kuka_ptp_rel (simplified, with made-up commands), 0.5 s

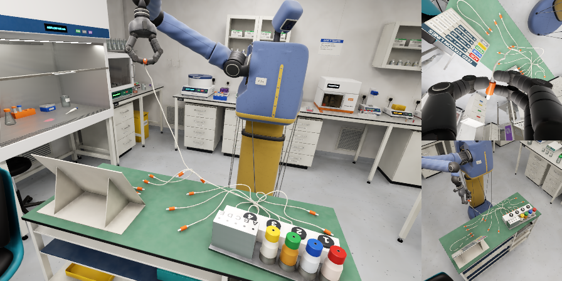R joints 152 62 -129 103 -84 28 -6, 702 -500 635, 24 17 -96, -67 74 -4, 6, tips 0 -15 158, 15 12 160, -15 14 160. Torso joints 919. Base. Camera 1572 50 718, -89 -25 -38, -29 95 6

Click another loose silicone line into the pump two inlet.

PTP_REL {A1 2.19, A2 -1.48, A3 -1.97, A4 -1.35, A5 0.25, A6 2.05, A7 -1.40}
GRIP(0.0)
